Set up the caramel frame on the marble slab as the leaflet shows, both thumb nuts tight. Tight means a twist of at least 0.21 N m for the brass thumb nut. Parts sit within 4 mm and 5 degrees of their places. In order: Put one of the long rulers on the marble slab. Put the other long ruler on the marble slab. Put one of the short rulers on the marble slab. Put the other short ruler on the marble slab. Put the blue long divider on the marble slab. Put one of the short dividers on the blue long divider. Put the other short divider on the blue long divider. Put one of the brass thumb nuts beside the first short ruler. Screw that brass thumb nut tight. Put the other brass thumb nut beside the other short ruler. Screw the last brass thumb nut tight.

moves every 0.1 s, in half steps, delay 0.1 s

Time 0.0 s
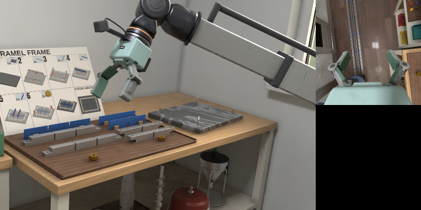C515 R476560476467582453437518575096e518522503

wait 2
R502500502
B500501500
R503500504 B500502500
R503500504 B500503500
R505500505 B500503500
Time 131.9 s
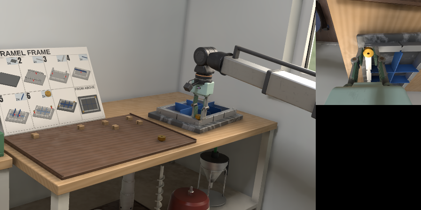C515 R546615653500600500429500570027e563561635

R500502500500642500500
R500502500500642500500
R498502500500644500500
R498502500500636500500
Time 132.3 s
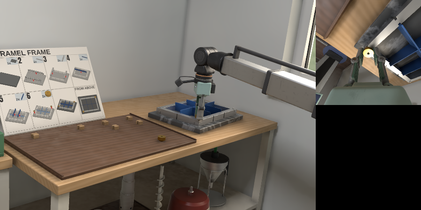C515 R546615653500600500502500600027e563561635

R498502500500598500500
R500502500500554500500
hold
hold
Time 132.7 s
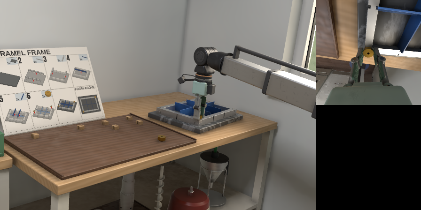C515 R546615653500600500553500585027e563561635

hold
hold
R500502500500500500510
R500502500500500500509
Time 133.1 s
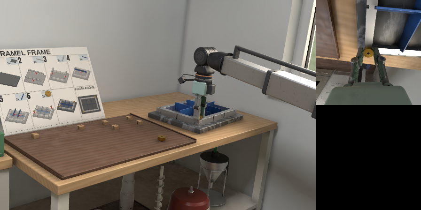C515 R546615653500600500554500584027e563561635

hold
R500500500
R500498500500474500500
R500498500500430500500
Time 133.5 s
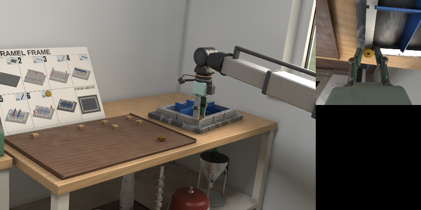C515 R546615653500600500554500584036e563561635

R500500500500390500500
R500500500500368500500
R500500500500360500500
R500500500500358500500
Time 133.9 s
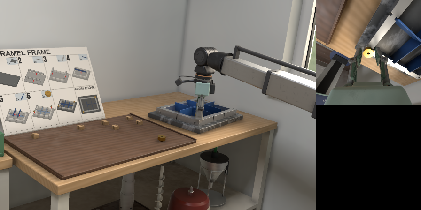C515 R546615653500600500487500599036e563561635

R500500500500356500500
R500500500500356500500
R500500500500356500500
R500500500500356500500
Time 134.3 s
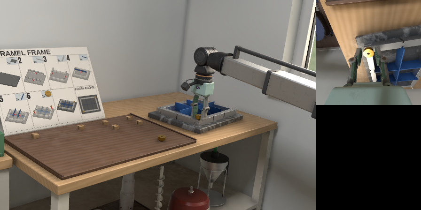C515 R546615653500600500418500558036e563561635

R500500500500356500500
R500500500500356500500
R500500500500356500500
R500500500500356500500
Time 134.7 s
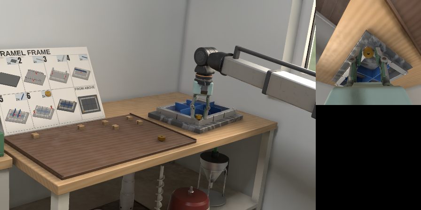C515 R546615653500600500402500479036e564561635

R500500500500356500500
R500500500500356498500
R500500500500358498500
R498500500500358500500
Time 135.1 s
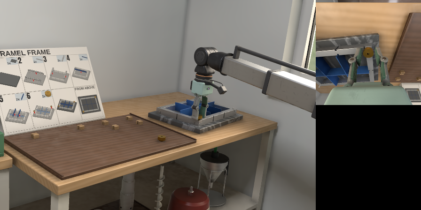C515 R546615653500600500449500414036e563561635

R498500500500356500500
R500500500500356500500
R500500500500356500500
R500500500500356500500
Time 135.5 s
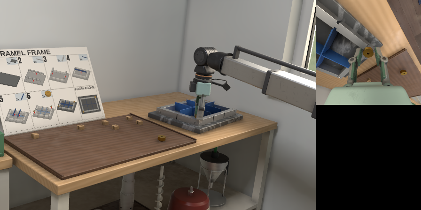C515 R546615653500600500528500404036e563561635

R500500500500356500500
R500500500500356500500
R500500500500356500500
R500500500500358500500
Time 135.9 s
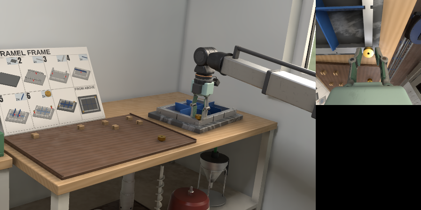C515 R546615653500600500584500446036e563561635

R500500500500358500500
R500500500500356500500
R500500500500380500500
R500500500500424500500
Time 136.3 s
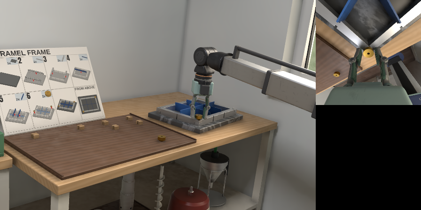C515 R546615653500600500594500533036e563561635

hold
hold
R500500500500498500464
hold
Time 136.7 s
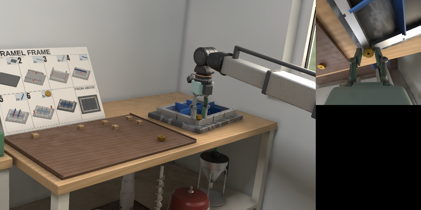C515 R546615653500600500589500547036e563561635

hold
hold
hold
hold
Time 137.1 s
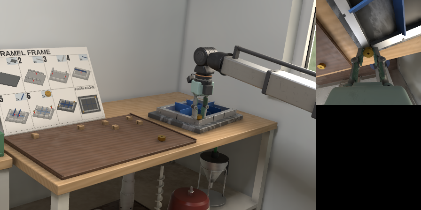C515 R546615653500600500589500547027e563561635

hold
hold
R500500500500546502500
R500500500500592502500
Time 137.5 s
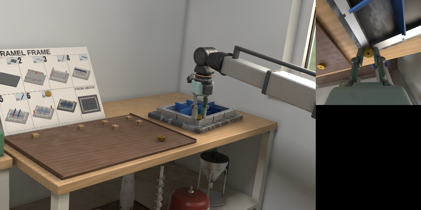C515 R546615653500600500591500542027e563561635

R500500500500628502500
R500500500500640500500
R500500500500642500500
R500500500500644500500
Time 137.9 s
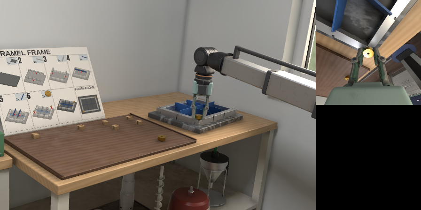C515 R546615653500600500595500469027e563561635

R500500500500644500500
R500500500500644500500
R500500500500644500500
R500500500500644500500
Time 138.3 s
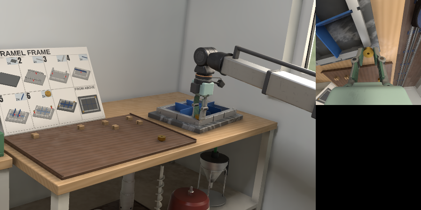C515 R546615653500600500542500409027e563561635

R500500500500644500500
R500500500500642500500
R500500500500642500500
R500500500500644500500
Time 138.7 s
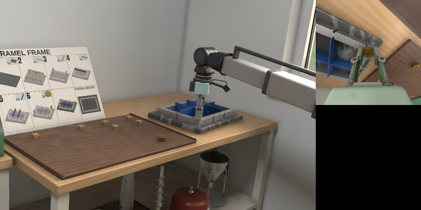C515 R546615653500600500462500407027e563561635

R500500500500644500500
R500500500500644500500
R500500500500644500500
R500500500500644500500
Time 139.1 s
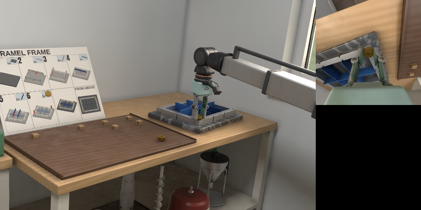C515 R546615653500600500410500456027e563561635

R500500500500644500500
R500500500500644500500
R500500500500644500500
R500500500500644500500
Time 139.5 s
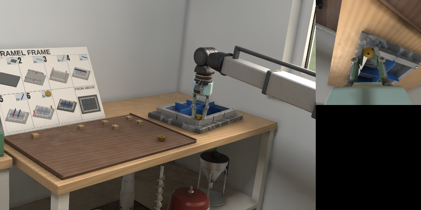C515 R546615653500600500411500545027e563561635

R500500500500644500500
R500500500500644500500
R500500500500644500500
R500502500500642500500
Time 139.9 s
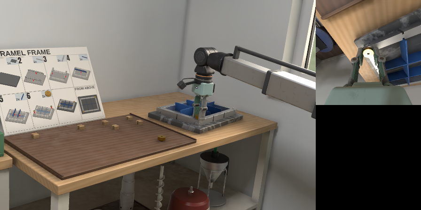C515 R546615653500600500472500596027e563561635

R500502500500642500500
R500502500500636500500
R500502500500598500500
R500500500500554500500
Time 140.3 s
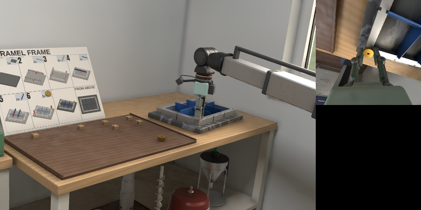C515 R546615653500600500546500589027e563561635

R500500500500520500500
hold
hold
hold
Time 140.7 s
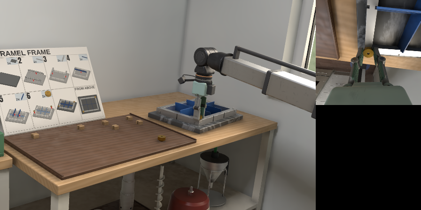C515 R546615653500600500553500585027e563561635

R500500500500500500510
R500500500500500500509
hold
hold
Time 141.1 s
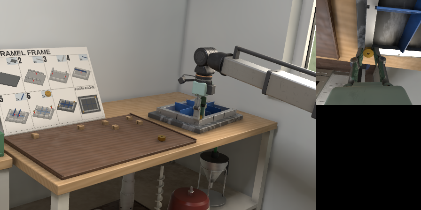C515 R546615653500600500553500585035e563561635

hold
hold
R500500500500476500500
R500500500500432500500
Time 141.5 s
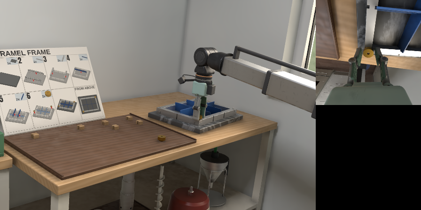C515 R546615653500600500551500586036e563561635

R500500500500392500500
R500500500500368500500
R500500500500362500500
R500500500500358500500
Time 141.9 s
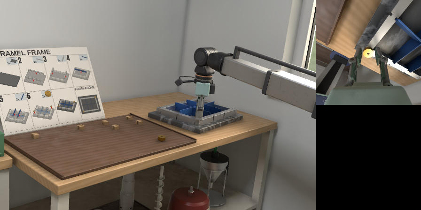C515 R546615653500600500487500599036e563561635

R500500500500358500500
R500500500500358500500
R500500500500358500500
R500500500500358500500
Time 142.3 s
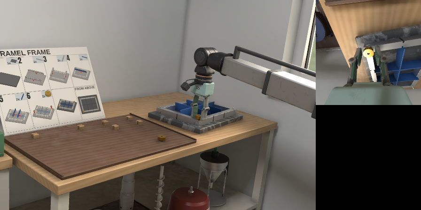C515 R546615653500600500419500559036e563561635

R500500500500358500500
R500500500500358500500
R500500500500358500500
R500500500500358500500
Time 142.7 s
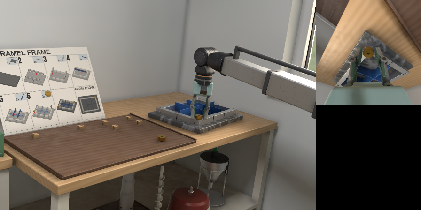C515 R546615653500600500400500492036e563561635

R500500500500358500500
R500500500502358500500
R498500500502358500500
R500500500502358500500
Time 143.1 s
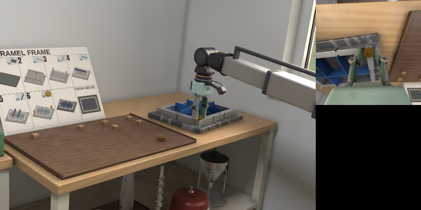C515 R546615653500600500438500422036e563561635

R500500500500382498500
R500500500500426498500
R500500500500466500500
hold
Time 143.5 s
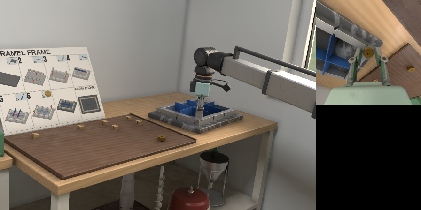C515 R546615653500600500494500400036e563561635

R500500500500498500464
hold
hold
hold
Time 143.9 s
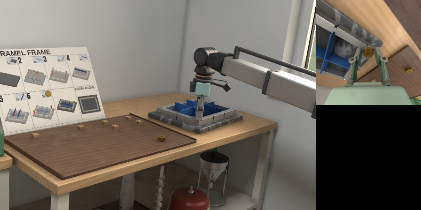C515 R546615653500600500496500400027e563561635

hold
hold
hold
hold
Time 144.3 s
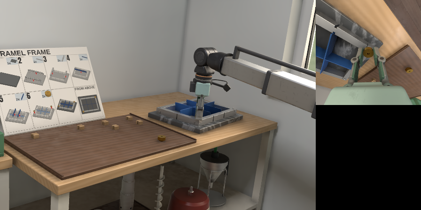C515 R546615653500600500496500400027e563561635

R500500500500542500500
R500500500500582500500
R500500500500616500500
R500502500500626500500
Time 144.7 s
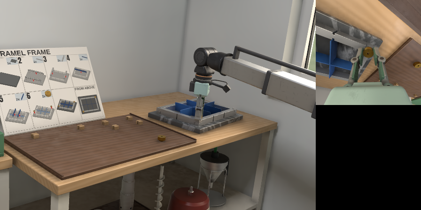C515 R546615653500600500461500408027e563561635

R500502500500630500500
R500502500500630502500
R500502500500630502500
R500502498500630502500
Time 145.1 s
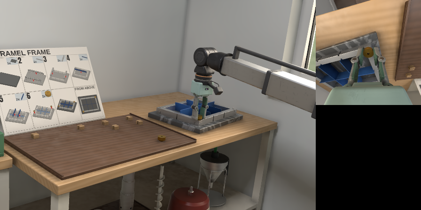C515 R546615653500600500413500450027e563561635

R500502498500630500500
R500502500500630500500
R500502500500630500500
R500502500500626500500
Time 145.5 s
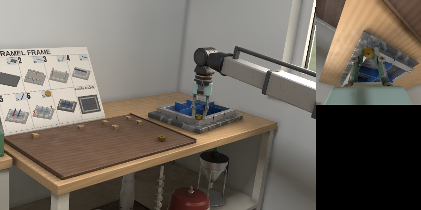C515 R546615653500600500402500522026e563561635

R500502500500608500500
R500502500500586500500
R500502500500570500500
R500502500500562500500
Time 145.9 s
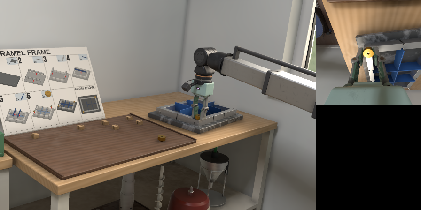C515 R546615653500600500432500573027e563561635

R500500500500558500500
R500500500500554500500
R500500500500540500500
hold
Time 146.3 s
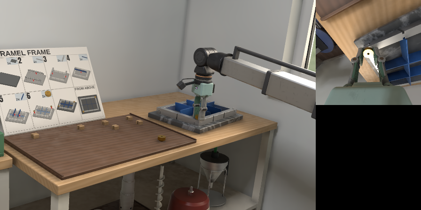C515 R546615653500600500461500592026e563561635

hold
hold
hold
R500500500500514500500
